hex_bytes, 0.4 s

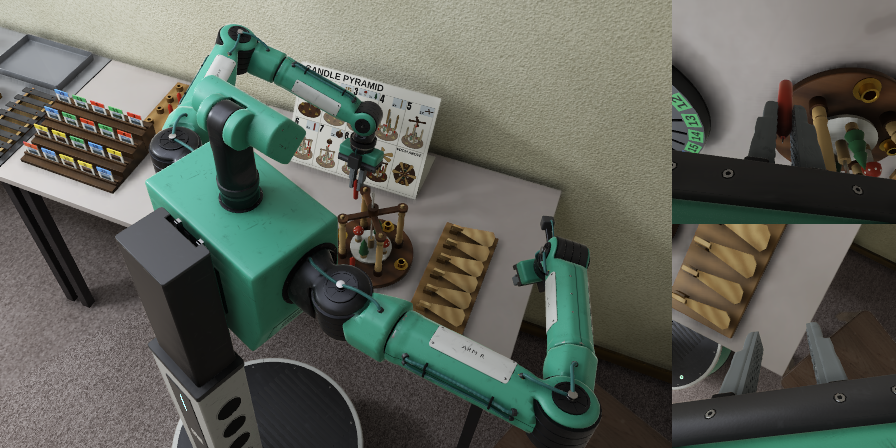R 423 1260 879, -9 91 40, 98 0 22, 40. L 46 1354 1259, -11 98 -18, 86 1 -51, 12. Base. Camera 1473, -1 77 64, 100 1 0

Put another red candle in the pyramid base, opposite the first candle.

7FB803800800800800A35777C5982A8068017FFFEF800800800
